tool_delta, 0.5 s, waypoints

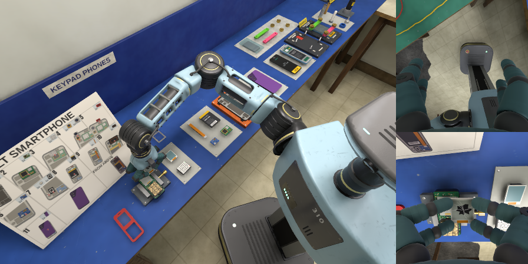R -163 741 340, -1 100 0, 70 1 72, 22, tips 19 -19 109, 19 20 109, -19 20 109, -19 -19 109. L 100 476 -88, 0 100 0, -28 0 96, 112, tips 19 66 131, 19 -66 131, -19 -66 131, -19 66 131. Base. Camera 1600, 1 83 56, 100 -2 0

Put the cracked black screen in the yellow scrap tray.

R555614500499499498485t500508495i500488492m500488494r500510493 L499501500 B500500500
